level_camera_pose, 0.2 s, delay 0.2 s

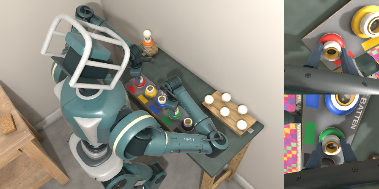R 37 1126 703, 1 100 0, 42 0 91, 39. L -140 1127 916, 0 100 0, -16 0 -99, 40. Base. Camera 1195, -9 81 58, 99 11 0
R509781426501600500542500591039 L465782479500600500484500401040 B500500500

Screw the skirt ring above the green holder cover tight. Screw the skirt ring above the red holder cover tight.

R509781426501600500543500590050 L465782479500600500484500401032
